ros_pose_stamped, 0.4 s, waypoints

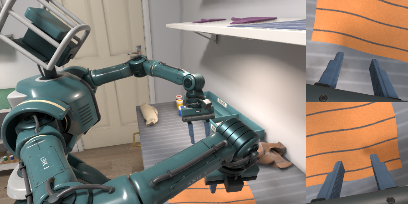R 505 -354 91, 11 34 -93, 99 -13 7, 44. L 526 -130 85, 1 -35 -94, -99 13 -6, 44. Base. Camera 303 -709 498, 10 92 -39, 99 -13 -7
right_pose: {position: {x: 0.5048, y: -0.3540, z: 0.0912}, orientation: {x: -0.735, y: -0.653, z: -0.158, w: 0.091}}
right_gripper: {position: 0.0441}
left_pose: {position: {x: 0.5260, y: -0.1301, z: 0.0848}, orientation: {x: 0.647, y: -0.742, z: 0.136, w: 0.112}}
left_gripper: {position: 0.0439}
base: {forward: 0.0000, left: 0.0000, turn_left: 0.000}

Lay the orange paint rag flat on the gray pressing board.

right_pose: {position: {x: 0.4810, y: -0.3786, z: 0.0841}, orientation: {x: -0.744, y: -0.644, z: -0.136, w: 0.113}}
left_pose: {position: {x: 0.5074, y: -0.1488, z: 0.0779}, orientation: {x: 0.646, y: -0.742, z: 0.116, w: 0.134}}
base: {forward: 0.0000, left: -0.0003, turn_left: 0.000}
